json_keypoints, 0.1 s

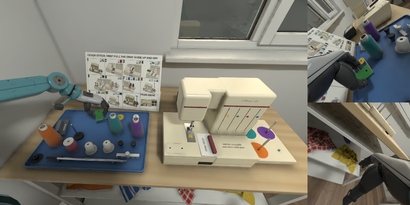R 341 -361 678, 0 0 -100, 100 0 0, 96, tips 15 -12 123, 21 106 124, 4 106 125. L 464 443 866, -1 0 -100, -70 71 1, 32, tips 15 -23 124, 24 -70 125, 6 -70 125. Base. Head 22 42. Camera 160 32 1333, 69 28 -67, 38 -93 0
{"right": {"points": [340.9, -360.7, 798.2, 282.9, -360.9, 678.2, 398.9, -360.8, 678.3], "thumb": [15.0, -12.0, 123.1], "index": [21.2, 105.6, 124.2], "middle": [4.0, 106.3, 125.3]}, "left": {"points": [465.3, 443.2, 986.3, 445.8, 461.8, 866.5, 481.9, 425.0, 866.0], "thumb": [15.4, -23.2, 124.4], "index": [23.6, -69.6, 125.3], "middle": [6.1, -69.8, 125.1]}, "base": [0.0, 0.0, 0.000], "head": [0.386, 0.730]}

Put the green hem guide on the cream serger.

{"right": {"points": [341.1, -360.6, 797.9, 283.1, -360.7, 677.9, 399.1, -360.6, 677.9]}, "left": {"points": [494.0, 423.5, 1030.4, 476.3, 435.4, 910.9, 504.3, 411.8, 910.0], "thumb": [16.2, -33.4, 122.4], "index": [22.9, -64.4, 124.3], "middle": [6.3, -64.9, 123.5]}}
